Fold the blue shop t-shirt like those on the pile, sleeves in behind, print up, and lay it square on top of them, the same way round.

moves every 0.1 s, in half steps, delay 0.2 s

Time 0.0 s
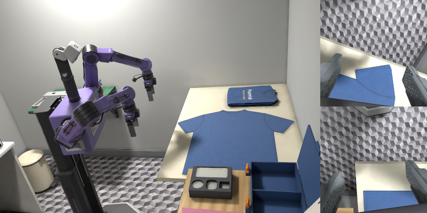C527 R428701588500600500507500600094e399627511 L451696676500600500507500600094e381604649

hold
L500500498
L496504490498502504500
L492508478496504512500e508496522
L486510462492508520500e516494540
L482510450490512528500e520492558
L478504440490516532500e526494570
L480494436492518534500e530496586
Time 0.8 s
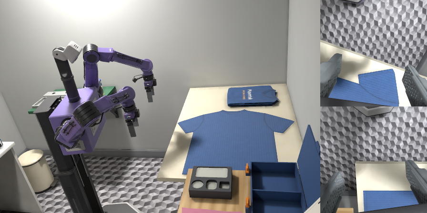C527 R428701588500600500507500600094e399627511 L449697673494600498509503600094e382603652

L484478438496520532500e535502598
L492462446500520526500e537510610
L504444462504520518500e535518620
L522428482506516506500e533528626
L538412504508510492500e529540628
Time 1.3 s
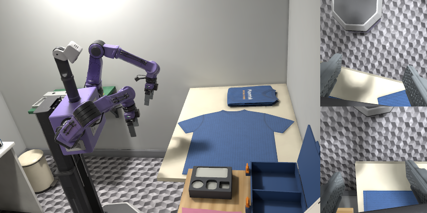C527 R428701588500600500507500600094e399627511 L445696660471596496520510597094e389603671

L554400530510500480500e521550628
L566392556510488470500e515560624
L572390584508474462500e509566616
L571392608506464458500e501570608
L563400628504454458500e493570598
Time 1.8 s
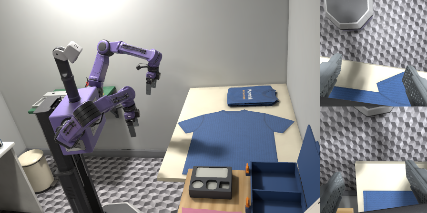C527 R428701588500600500507500600094e399627511 L454675661476597505527502596094e395612699

L549412640502450460500e488568584
L535426642500448464500e482564572
L523442634500450470500e484556556
L513458614498456478500e486546542
L504474586498468486500e490534530
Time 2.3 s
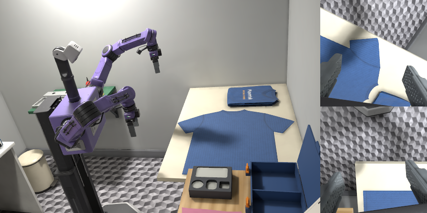C527 R428701588500600500507500600094e399627511 L468653689506600504493497600094e393627720

L500486552500480492500e492520518
L500494524
hold
hold
hold
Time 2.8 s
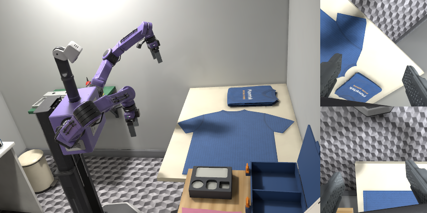C527 R428701588500600500507500600094e399627511 L469647707516599505469500595094e391634727

hold
hold
B500500506
B500500516
B500500529
L498500504 B500500541
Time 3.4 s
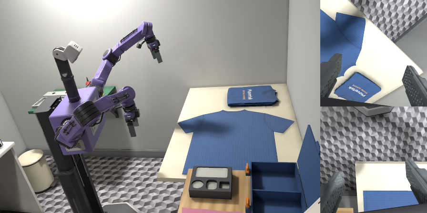C527 R428701588500600500507500600094e400627511 L469647707516599506469500595094e391634727

B500500551
R498500504 L496500504 B500500560
B500500567
B500500573
B500500577
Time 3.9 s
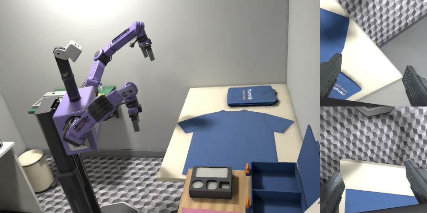C527 R430701602500600500491500600094e414627522 L452647726515599508455500589094e372634733

R500498502 L498500502500498498500 B500500580
B500500581
B500500580
B500500577
R500500498 B500500572
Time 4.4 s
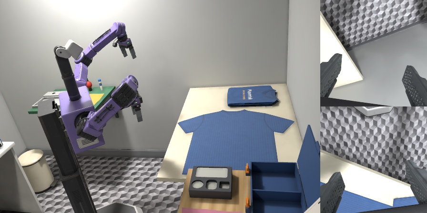C527 R429701628500600500464500593094e436626546 L415647753513598512431500572094e336634737

B500500566
B500500557
L502498498 B500500548
R502500498 B500500537
L504498498 B500500526
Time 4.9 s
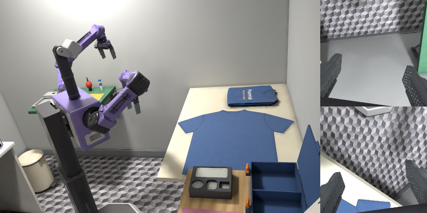C527 R422701649500600500442500581094e449626572 L377647767509598515415500553094e304634732

R502500496 L504500498 B500500514
R502500496 L506500498500502500500 B502500504
B510500500
B521500499
B533500499
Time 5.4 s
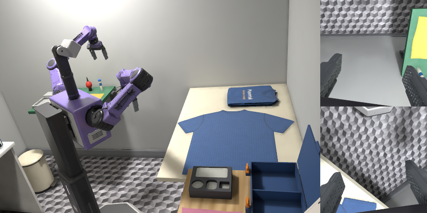C527 R418701656500600500435500576094e452627581 L364647770508598516411500545094e294634728

B543500499
B552500500
B558500500
B564500500
B567500500
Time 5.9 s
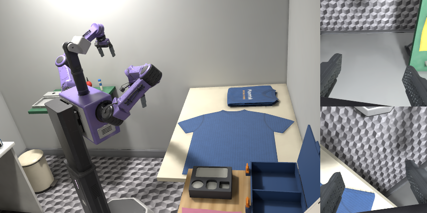C527 R430701665500600500435500576094e466627593 L376647779509598516411500546094e308634740

B569500500
B568500500
B566500500
B562500500
B556500500
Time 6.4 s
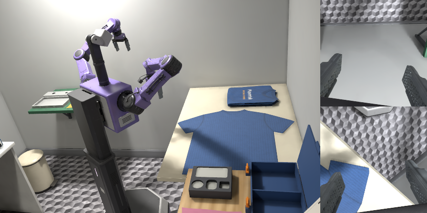C527 R459701690500600500435500576094e492627615 L405647804508598516411500546094e335634763

B548500500
B538500500
L496498496500500500500 B528500500
L494496494 B517500500
B506500499
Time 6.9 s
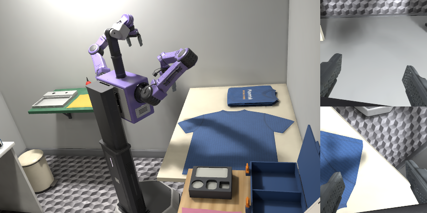C527 R481701709500600500435500576094e513627633 L427647823508598515411500546094e356634781

B500500493
R496498496 B499500484
B500500473
L508502500 B500500462
R506502500 B500500453
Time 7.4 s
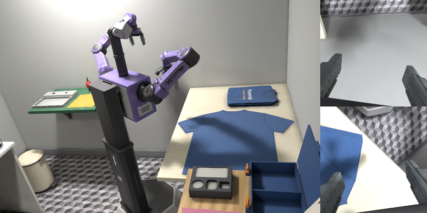C527 R483701710500600500436500577094e516627634 L430647824508598515412500547094e361634785

B500500445
B500500438
B500500431
R500500498 L502498498 B500500425
B500500421
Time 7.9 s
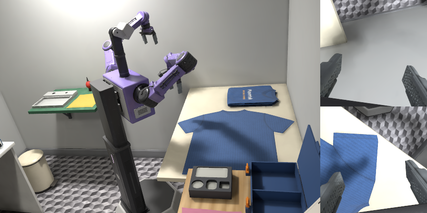C527 R491701695500600500451500587094e509627615 L460647817511598513422500563094e383634790

B500500418
B500500417
B500500417
B500500418
L500500500 B500500420
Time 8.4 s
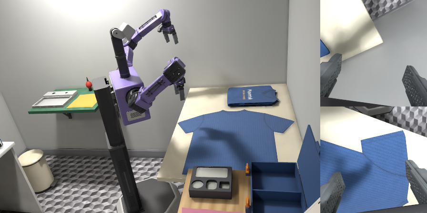C527 R495701669500600500478500598094e490627587 L501647795514599510443500582094e420634791

B500500424
B500500429
B500500435
L498500502 B500500442
B500500451
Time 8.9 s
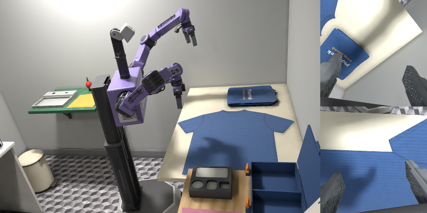C527 R493701644500600500507500600094e464627567 L534647763516599505469500595094e455634782

L498500504 B500500460
B500500469
R500500502 B500500479
L498500502 B500500490
L498500504
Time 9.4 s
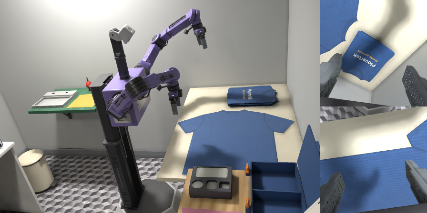C527 R488701629500600500524500597094e447627558 L548647740517598503485500599094e474634772

R500498504 L498500504
hold
R500500500
hold
hold
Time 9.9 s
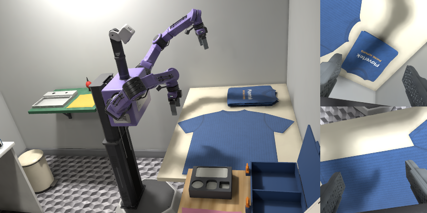C527 R487701628500600500525500597094e445627558 L549647738517598502487500599094e476634771

hold
hold
R500506494500502500500 L492512496500506500500
R500512484500506500496 L486526488502514500496
R500518478500508500500 L480538482502520502500
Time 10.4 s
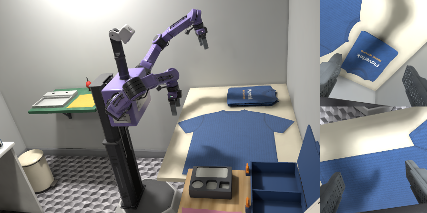C527 R487701628500600500525500597094e445627558 L549647738517598502487500599094e476634771

R500520474500510500500 L478542480502524502500
R502524472500510500500 L476548480502526502500
R502526470500512500496 L474552478502528502496
R502526468500512500500 L472556476502530502500
R500528466500514500497 L468558474502532504497
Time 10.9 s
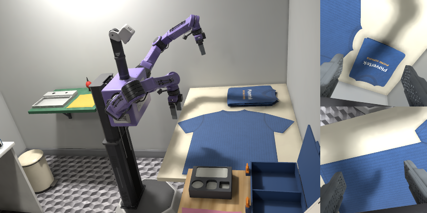C527 R487706623500600500532500595086e444629555 L545656734517599501504498600086e474639776

R502530464500514500500 L466562474502534504500
R502532462500514500496 L464566472502536504496
R502532460500514500500 L464568472502536502500
R502534460498516500497 L462572470502538504497
R502536458498516500500 L462574468502540504500
